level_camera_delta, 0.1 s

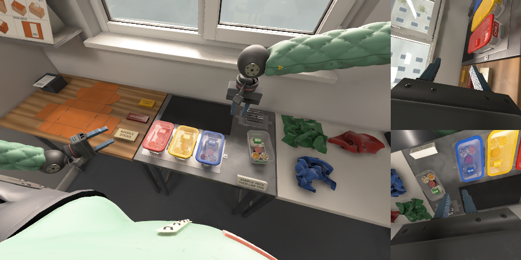R 165 468 434, 0 100 0, -97 0 26, 30. L -376 585 404, 76 10 64, -4 99 -10, 70. Head 15 53. Camera 1574, 0 80 60, 100 0 0

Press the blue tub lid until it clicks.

R470544493501500500500 L500500500
